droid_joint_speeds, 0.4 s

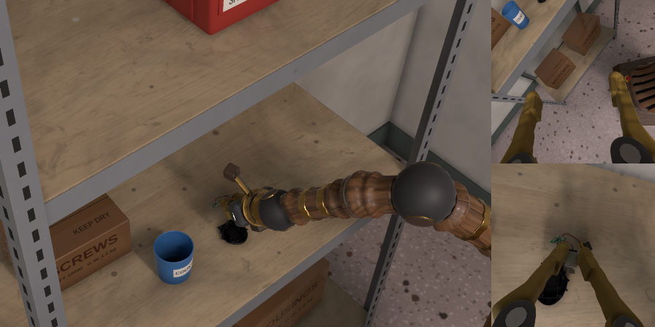R joints 134 -9 -22 97 127 18 100, 563 -434 711, 38 -61 -70, -83 -56 5, 15. L joints 130 54 59 126 122 33 -32, 405 86 782, 21 -70 -68, -98 -11 -18, 100. Torso joints 84. Camera 567 597 1953, -1 -68 -74, -100 -4 6

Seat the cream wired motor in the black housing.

[-0.09, -0.09, 0.23, -0.19, 0.05, 0.59, 0.21, 0.89, 0.00, 0.00, 0.00, 0.00, 0.00, 0.00, 0.00, 0.00, 0.000]
